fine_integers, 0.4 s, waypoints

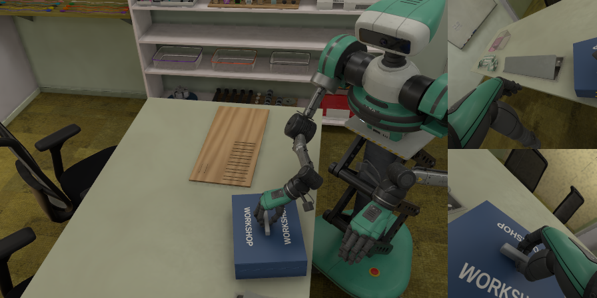R 588 -15 97, 13 -9 -99, 79 -59 16, 9, tips 14 37 123, 24 61 126, 7 61 125, -10 43 56, -22 42 51. L 545 295 246, 1 0 -100, -100 0 -1, 96, tips 15 12 123, 21 -106 124, 4 -106 125, -13 -107 122, -28 -104 102. Base. Camera 1240 693 1196, -45 -64 -63, -79 61 -6
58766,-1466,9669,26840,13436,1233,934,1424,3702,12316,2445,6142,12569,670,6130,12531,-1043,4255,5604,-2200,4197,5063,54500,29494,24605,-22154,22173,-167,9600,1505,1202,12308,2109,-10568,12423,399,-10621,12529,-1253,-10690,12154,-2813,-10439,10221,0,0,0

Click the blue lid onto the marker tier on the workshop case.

58909,-1590,10413,26845,13447,1048,0,1692,5389,11713,2279,5198,12281,618,5072,12060,-1064,4276,5592,-2129,4114,5102,54717,29508,24550,-22166,22180,-146,9600,1505,1202,12307,2109,-10567,12423,399,-10621,12530,-1253,-10690,12154,-2813,-10439,10221,20,8,2
